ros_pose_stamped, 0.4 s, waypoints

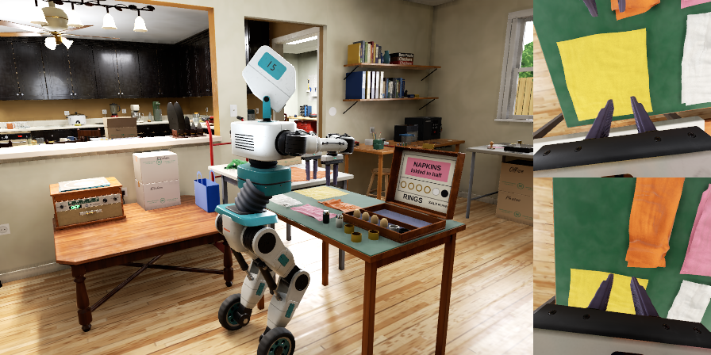R 525 10 93, -1 0 -100, -100 8 1, 40. L 541 200 93, 0 -1 -100, -100 8 0, 40. Base. Camera -947 -1434 578, 56 80 -21, 82 -58 -2
right_pose: {position: {x: 0.5254, y: 0.0103, z: 0.0934}, orientation: {x: 0.679, y: -0.734, z: -0.001, w: 0.004}}
right_gripper: {position: 0.0398}
left_pose: {position: {x: 0.5409, y: 0.1996, z: 0.0926}, orientation: {x: 0.680, y: -0.734, z: 0.002, w: 0.004}}
left_gripper: {position: 0.0400}
base: {forward: 0.0000, left: 0.0000, turn_left: 0.000}

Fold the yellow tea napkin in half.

right_pose: {position: {x: 0.5640, y: 0.0474, z: 0.0443}, orientation: {x: 0.680, y: -0.734, z: 0.000, w: -0.001}}
left_pose: {position: {x: 0.5790, y: 0.2367, z: 0.0435}, orientation: {x: 0.680, y: -0.733, z: 0.002, w: 0.002}}
